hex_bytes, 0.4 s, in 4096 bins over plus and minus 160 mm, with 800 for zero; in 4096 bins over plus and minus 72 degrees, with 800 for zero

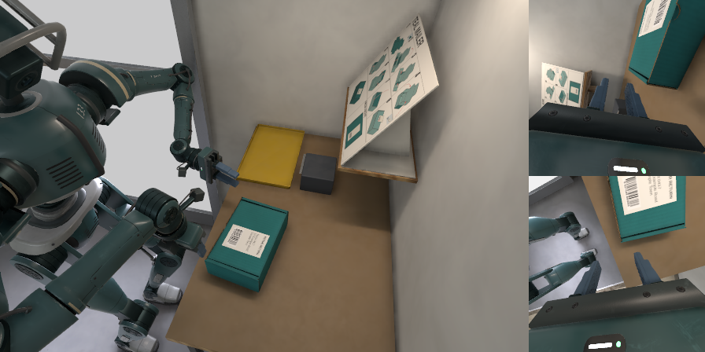R -182 668 408, 9 98 19, 93 -1 -37, 60. L -93 701 666, 85 9 -52, -8 100 4, 30. Base. Camera 1637, 0 72 70, 100 0 0

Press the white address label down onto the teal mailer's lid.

7747A77AE800800800757800800800800800800B9D800800800
